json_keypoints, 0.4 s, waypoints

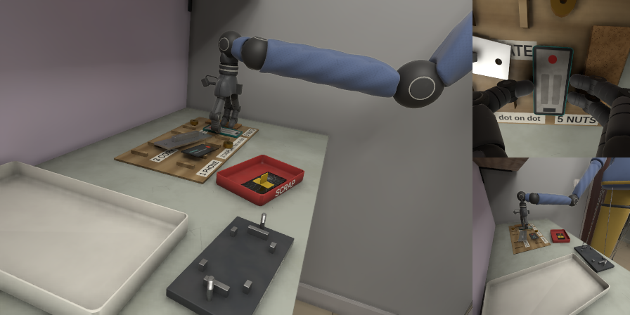R 806 -636 19, 0 0 -100, -47 -88 0, 53, tips 0 -38 163, 15 37 164, -15 37 164. Base. Camera 919 308 318, -16 -91 -39, -99 13 11
{"arm": {"points": [805.3, -636.1, 139.2, 822.9, -604.3, 19.1, 788.6, -668.5, 19.2], "thumb": [0.0, -38.4, 162.6], "index": [15.2, 36.9, 163.9], "middle": [-15.2, 37.0, 163.8]}, "base": [0.0, 0.0, 0.000]}

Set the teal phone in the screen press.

{"arm": {"points": [805.0, -635.6, 137.1, 821.9, -604.5, 17.0, 788.4, -667.5, 17.2], "thumb": [0.0, -35.9, 160.5], "index": [15.2, 34.6, 161.9], "middle": [-15.2, 34.7, 161.8]}, "base": [-0.2, -0.1, 0.000]}
